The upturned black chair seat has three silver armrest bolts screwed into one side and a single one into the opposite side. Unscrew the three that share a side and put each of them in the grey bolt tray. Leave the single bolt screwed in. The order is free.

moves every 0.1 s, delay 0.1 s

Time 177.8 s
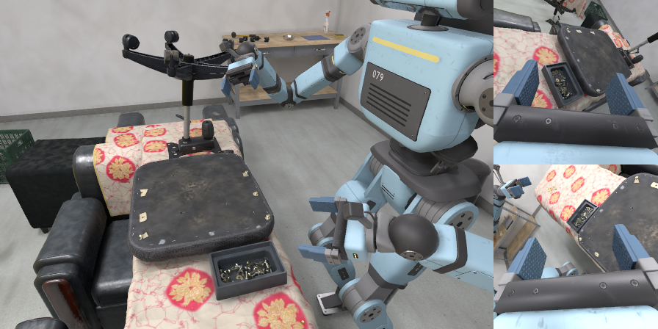C532 R493582493483542411413536534094e549626596 L528608363413526542532466588094e663621324

hold
R500501500 L500502500
R500506500e500506500 L500506500e500506500
R500512500e500512500 L500511500e500512500
R500517500e500517500 L500516500e500517500
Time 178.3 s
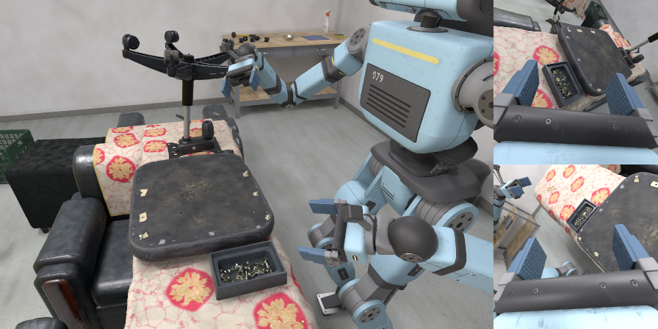C532 R493585493483542411413536534094e549628596 L528611363413526542532466588094e663624325

R500520500e501520500 L500521500e500520500
R500525500e502523501 L500525500e501522501
R500524500e502522500 L500524500e500522501
R500521500e500521500 L500521500e500521500
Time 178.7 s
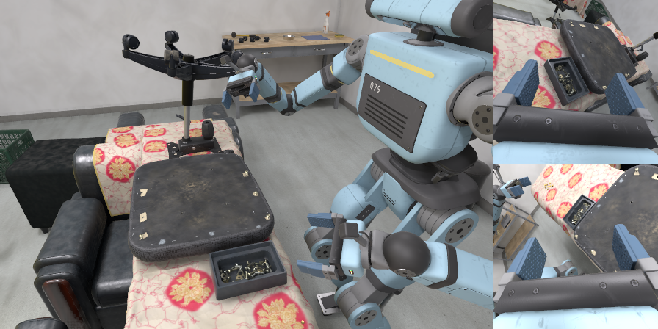C532 R493595493483542411413536534094e550638596 L528621363413526542532466588094e663633325

R500521500e500521500 L500521500e500521500
R500521500e500521500 L500521500e500521500
R500521500e500520500 L500521500e500521500
R500521500e500520500 L500521500e500521500
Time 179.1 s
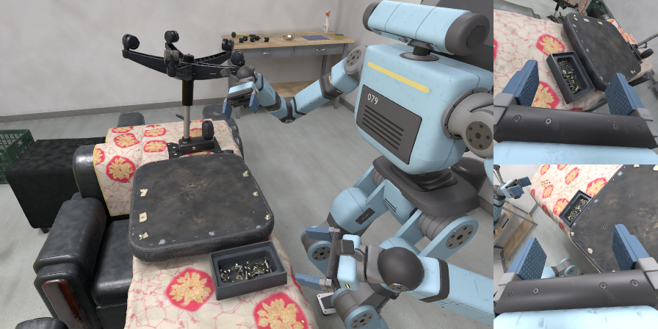C532 R493604493483542411413536534094e550647596 L528630363413526542532466588094e663643325

R500521500e500521500 L500521500e500521500
R500520500e500521500 L500520500e500520500
R500520500e500520500 L500520500e500520500
R500519500e499519500 L500519500e500520500
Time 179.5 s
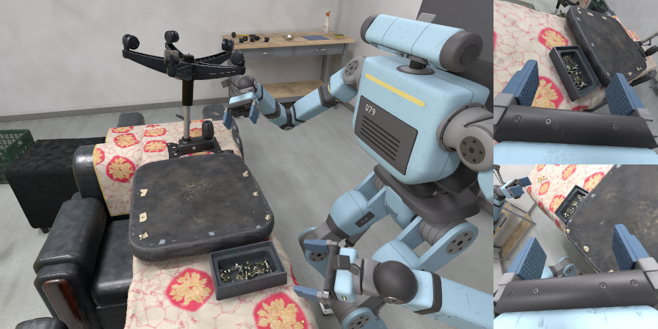C532 R493614493483542411413536534094e550657596 L528640363413526542532466588094e663652325

R500520500e500520500 L500520500e500520500
R500520500e500520500 L500520500e500520500
R500520500e500520500 L500520500e500520500
R500519500e499520500 L500519500e500520500
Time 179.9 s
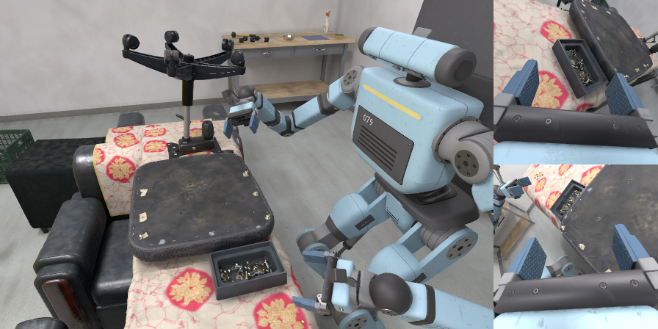C532 R493623493483542411413536534094e550666596 L528649363413526542532466588094e663661325

R500517500e498519499 L500518500e499519499
R500514500e496518499 L500514500e498518498
R500509500e497512499 L500508500e498512498
L500503500
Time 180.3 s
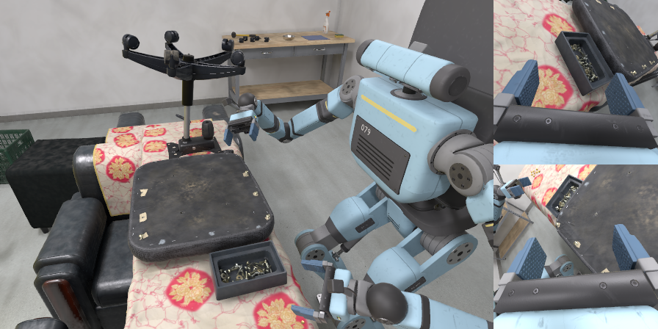C532 R493629493483542411413536534094e549673596 L528655363413526542532465588094e663669324

hold
hold
hold
hold
R501502500502502496500 L498501509493502501500
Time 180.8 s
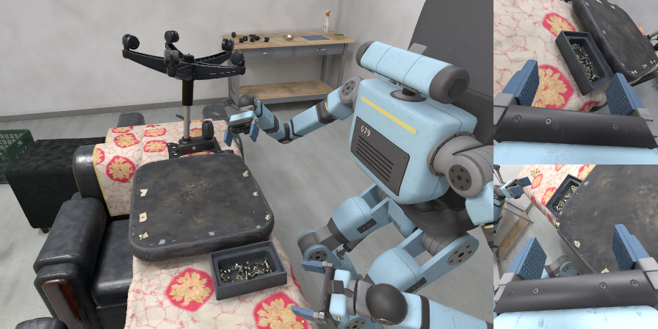C532 R493629493483542411413536534094e549673595 L528655363413526542532466588094e663668324

R501503501503504491495 L496501520485504501494
R501504502505506487500 L494500530476508501500
R502506502506508484490 L492498538467512502489
R503508502508511481500 L491497542461516503500
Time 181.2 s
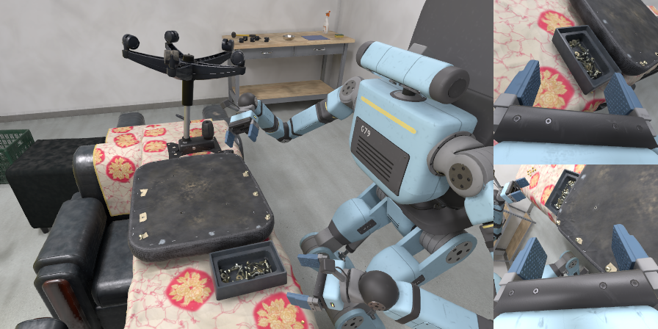C532 R494630494484550415423547542084e546670596 L526655373416536541541493591083e652667321

R503509503510514478494 L491496544457520503495
R503511504511517476500 L492495544456524502500
R503512504511519475494 L493495542457527500494
R503512504512521476500 L494495540459530500500
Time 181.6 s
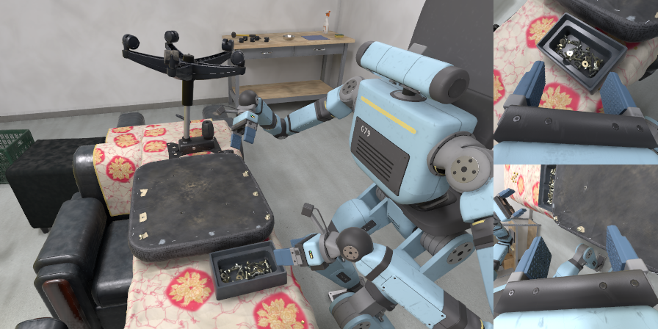C532 R496635495486567427455561565072e542665596 L522653393427558535566547559072e625662318

R503512504513522477495e488493491 L493495538461532499495
R503512504513524478500 L494495536464534498500
R503512504513525480494 L494495535466536497495
R503512504513526482500e488486497 L495496533468539496500
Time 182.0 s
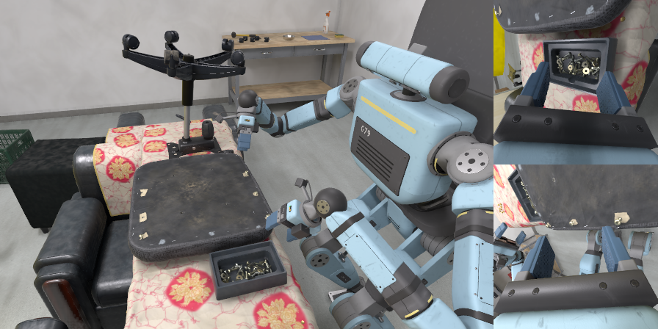C532 R497640497490584446504555584061e537662593 L519651410443578527578561486062e596653324

R503513503513527483495e486473507 L495497532470540495495e447478521
R503513504513528485500e485464512 L496498530473541495500e452478523
R502513504513528487495e485462511 L496499529475543493496e456476523
R502513504514529489500e485462507 L497500526478544492500e460477524
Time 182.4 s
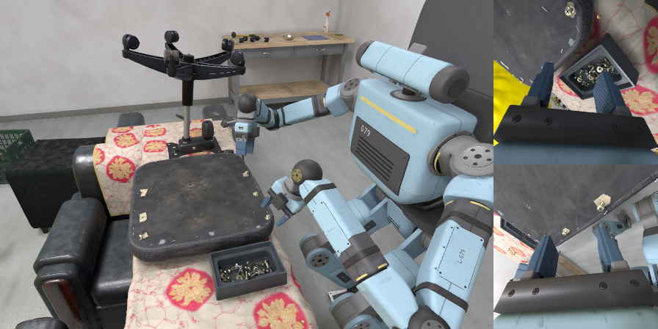C532 R498646498493594468550531581051e530648596 L517650424464592517549535420053e574643334

R502513504514529490496e485464504 L497502525481545491495e465479525
R502512504512527492500e488469501 L498505522484546490500e469477523
R502511503511524495500e491479497 L498507519486545490500e473469518
R501510503510520496500e492486495 L499510514490540490500e480473515
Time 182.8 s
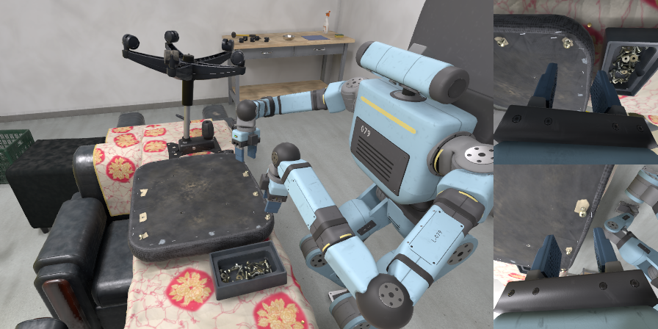C532 R499652500498599489583508555047e525635597 L516652434487599507485505401048e560631344

R501508502508516497500e494487496 L500511510493534491500e485475510
R501507500505512499500e496492498 L500512505496526494500e491483506
R500505500502509500500 L500509502498517497500
R500503500 L500506500500508499500
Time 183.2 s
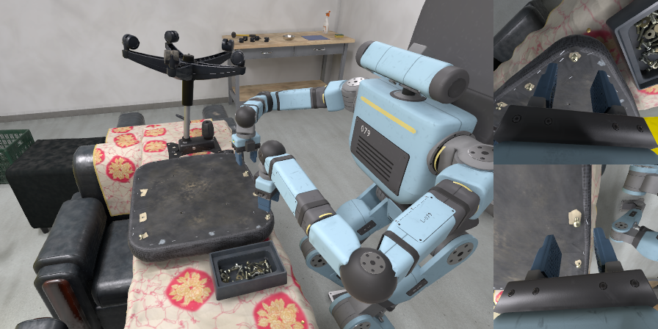C532 R499656501500600500594500535047e523631596 L516657438500600500442500419048e556624347

hold
L500500500500500500500
hold
R500501500500501500500 L500501500500501500500
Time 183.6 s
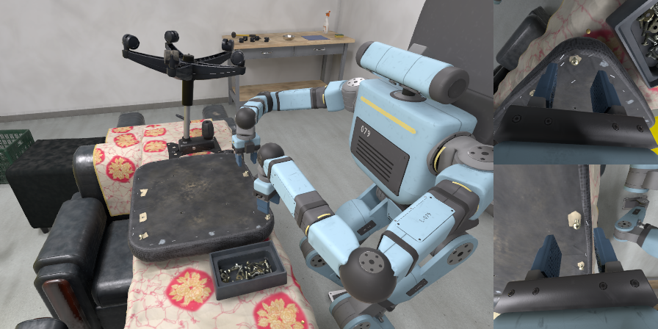C532 R499656501500600500595500532047e523632596 L516658438500600500438500421048e556624347

R500505500500505500500 L500506500500505500500
R501511500500509500495 L500511501500509500493
R501516500500514500500 L500515501500514500500
R500519500500516500479 L500518500500517500480
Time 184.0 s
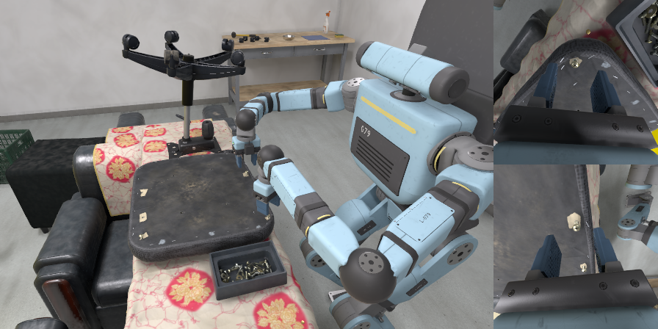C532 R500660501500600500597500522047e524634596 L516661438500600500430500428041e557626347

R500518500500513500500 L500517500500514500500
R500515500500509500495 L500514500500508500495
R500510500 L500511500500504500500
R501507500 L500507500
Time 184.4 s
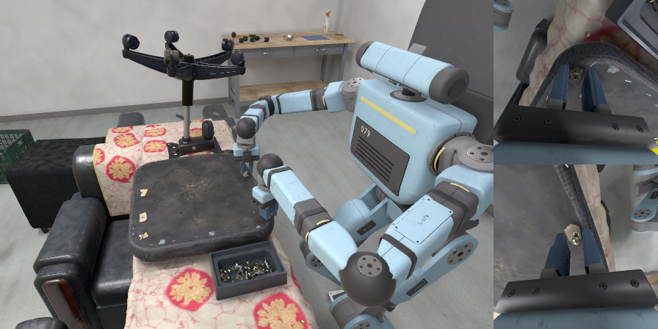C532 R500667501500600500600500505021e525637596 L516668438500600500419500442021e557628347

R501504500 L500503500
R500502501500500500479 L500501500500500500479
L500501500
hold
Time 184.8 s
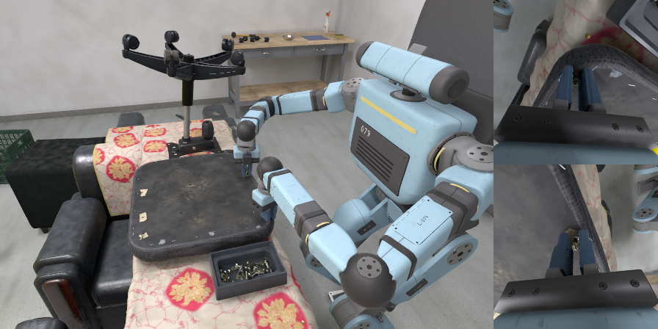C532 R500668501500600500600500505012e525638596 L516669439500600500418500443011e557629347

hold
R500501500500496500500 L500501500500496500500
R500501500500475500500 L500501500500475500500
R500500500500453500500 L500501500500453500500
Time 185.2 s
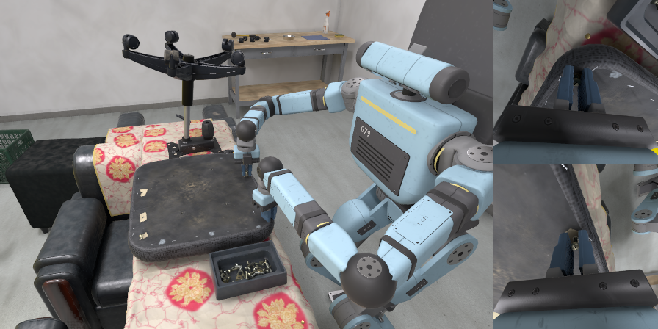C532 R500668501500600500598500521012e525637596 L516669439500600500429500430011e557629348

R500500500500444500500 L500501500501443500500
R500500500500442500500 L500501500501442500500
R500500500500442500500 L500501500500442500500
R499500500500442500500e498489503 L500501500500442500500e503515504
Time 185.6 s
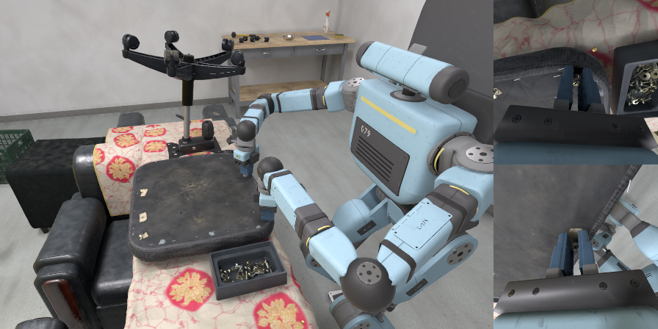C532 R500668501500600500545500589012e524634597 L516669439500600500509500400011e558634348

R499500500500442500500 L500501500500442500500
R499500500500443500500 L500501500500441500500
R499500500499443500500 L500501500500442500500e501503500
R499500500499442500500 L500501500500442500500e500498499
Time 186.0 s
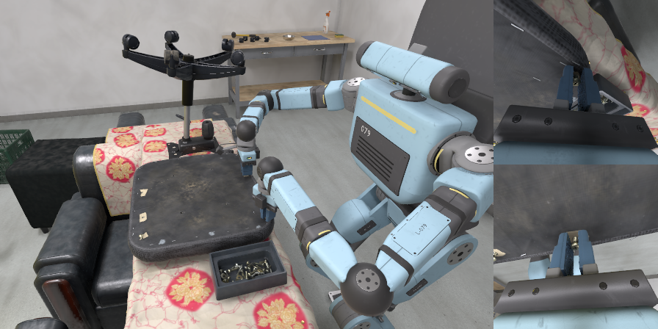C532 R500668501500600500459500591012e524630598 L516669439500600500584500445011e559638349

R500500500500442500500 L500501500500442500500
R500500500500442500500 L500501500500443500500e500501500
R500500500500442500500 L500501500500442500500e499496499
R500500499500442500500 L500501500500442500500
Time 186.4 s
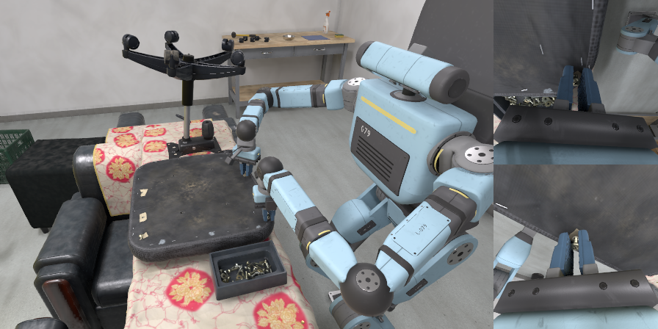C532 R500668501500600500403500524012e523627598 L516669439500600500595500531011e559638349

R500500499500443500500 L500501500500443500500e500499500
R500500499500443500500 L500501500500442500500e499496499
R500500500500442500500 L500501500500442500500
R500500500500442499500 L500501500500442500500e500501501
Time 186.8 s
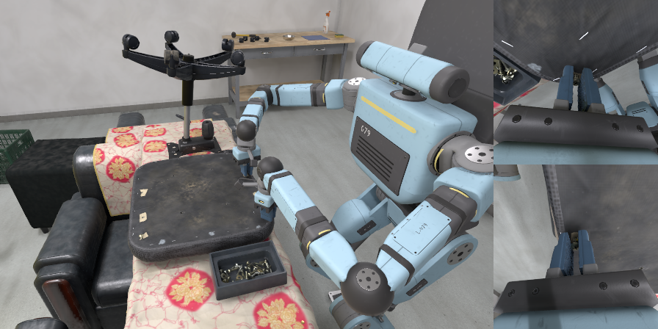C532 R500668501500600500420500440012e522624598 L516669439500600500535500594011e559639349

R500500500500442500500 L500500500500442500500e498494500
R500500500500442500500 L500500500499443500500
R500500500500443500500 L500500500499443500500e500503502
R500499500500443500500 L500500500500442500500e499497500
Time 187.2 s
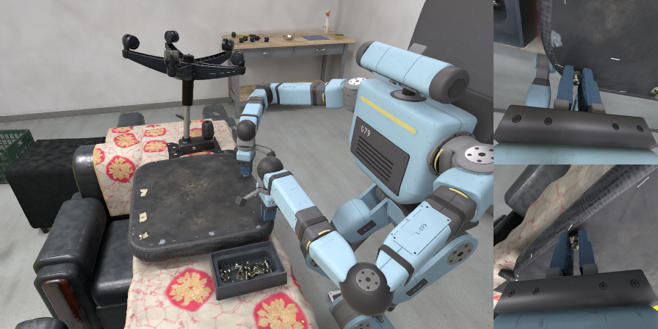C532 R500668501500600500497500400012e522622598 L516669439500600500449500586011e559638349

R500499500500442500500 L500499500500442500500
R500499500500442500500e499492501 L500499500500442500500
R500499500500442500500 L500499500500442500500
R500498500500446500500 L500499500500447500500
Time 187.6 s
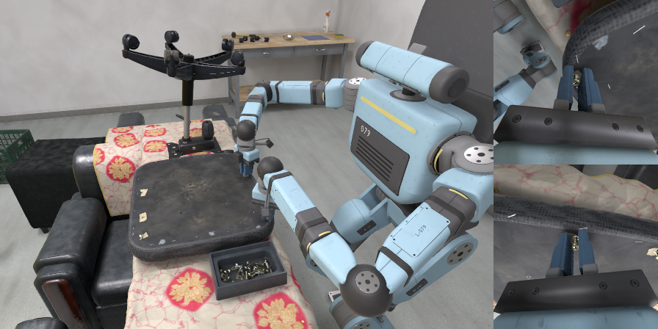C532 R500668501500600500577500436012e522619598 L516669439500600500401500513011e560642350

R500498500500467500500 L500499500500467500500
hold
hold
R500498500500500500500 L500499500500500500500
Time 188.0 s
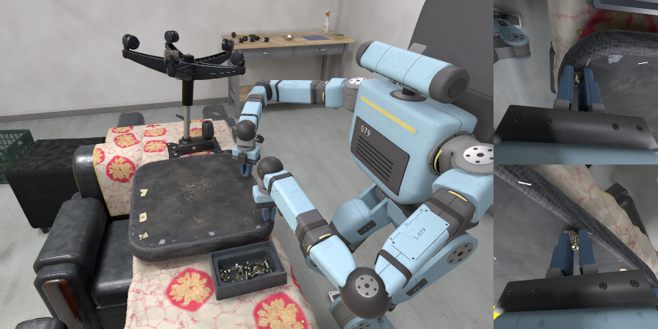C532 R500668501500600500592500460012e522619598 L516669439500600500401500484011e561644351

hold
R500499500500501500510 L500499500500501500510
R500499500500504500500 L500500500500504500500
R500500500500510500500 L500501500500511500500
R500502500500529500500 L500501500500529500500
R500502500500548500500 L500500500500548500500
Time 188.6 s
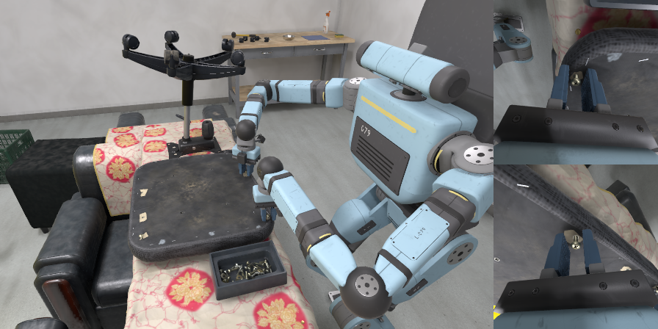C532 R500668501500600500585500448022e522619598 L516669439500600500400500499021e560642351

R500500500500556500500 L500500500500556500500
R501499500500557500500e500502499 L500500500500557500500
R501500501500557500500 L501500500500557500500
R500501501500557500500 L500500500500557500500
